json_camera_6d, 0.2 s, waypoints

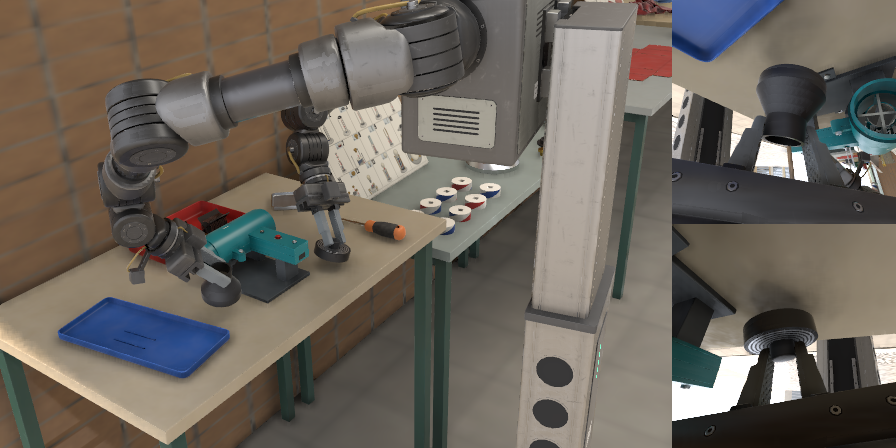R -4 32 1595, 28 93 -23, 76 -7 64, 24. L -216 89 1419, 62 46 63, -29 -61 74, 40. Base. Camera 791, -4 -90 -44
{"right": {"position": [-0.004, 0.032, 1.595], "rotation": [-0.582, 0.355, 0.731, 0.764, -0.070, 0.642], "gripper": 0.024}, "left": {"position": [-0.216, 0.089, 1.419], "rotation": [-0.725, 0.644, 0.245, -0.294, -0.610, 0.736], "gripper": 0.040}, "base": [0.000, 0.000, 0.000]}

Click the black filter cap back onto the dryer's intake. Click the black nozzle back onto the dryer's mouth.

{"right": {"position": [-0.025, 0.013, 1.607], "rotation": [-0.827, 0.259, 0.499, 0.538, 0.106, 0.836], "gripper": 0.000}, "left": {"position": [-0.231, 0.066, 1.413], "rotation": [-0.798, 0.362, 0.482, -0.022, -0.816, 0.578], "gripper": 0.031}, "base": [0.000, 0.000, 0.000]}
